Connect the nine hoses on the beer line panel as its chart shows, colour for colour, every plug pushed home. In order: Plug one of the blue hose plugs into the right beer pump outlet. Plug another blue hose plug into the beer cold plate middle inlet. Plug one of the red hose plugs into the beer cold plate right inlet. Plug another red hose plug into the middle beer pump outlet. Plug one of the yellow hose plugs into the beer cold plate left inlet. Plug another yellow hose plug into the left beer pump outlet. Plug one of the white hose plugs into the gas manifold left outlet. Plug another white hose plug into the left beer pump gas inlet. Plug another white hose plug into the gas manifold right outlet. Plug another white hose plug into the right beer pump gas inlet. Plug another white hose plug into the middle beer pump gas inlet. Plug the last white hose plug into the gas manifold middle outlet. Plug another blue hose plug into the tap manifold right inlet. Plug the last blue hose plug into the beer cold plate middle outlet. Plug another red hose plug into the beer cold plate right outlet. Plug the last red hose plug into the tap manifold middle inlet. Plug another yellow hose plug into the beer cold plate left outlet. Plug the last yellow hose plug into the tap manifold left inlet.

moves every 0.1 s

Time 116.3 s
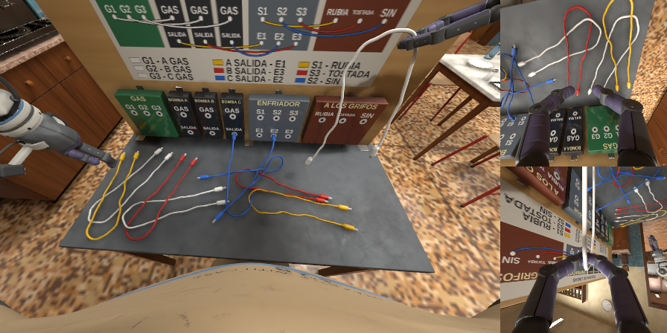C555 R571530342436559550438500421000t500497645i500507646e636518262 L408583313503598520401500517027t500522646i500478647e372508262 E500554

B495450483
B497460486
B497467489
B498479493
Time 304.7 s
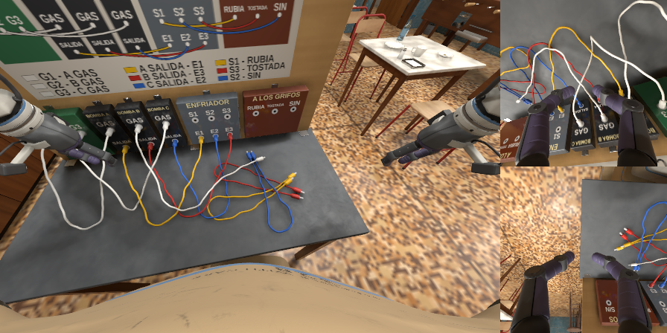C555 R589584315496598520402499482027t500478646i500521646e628508264 L407583314503598520401500517027t500522646i500478646e366510262 E500554

hold
hold
hold
hold
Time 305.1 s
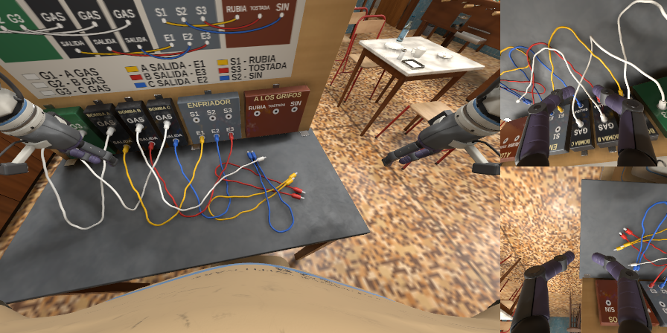C555 R590583315496598520402500482027t500478646i500521646e630509263 L408584314503598521401500517027t500522646i500478646e368510263 E500554

hold
hold
L501499499
L509500503501502500500
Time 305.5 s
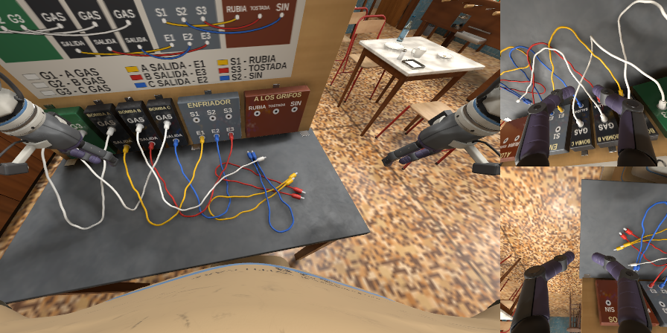C555 R590583315496598520402500482027t500478646i500521646e630509263 L409584315503598521402500517027t500522646i500479646e369510263 E500554

L519502507503505499500
L530504512505508499500
L538505516506510499500
L544505518506512498500
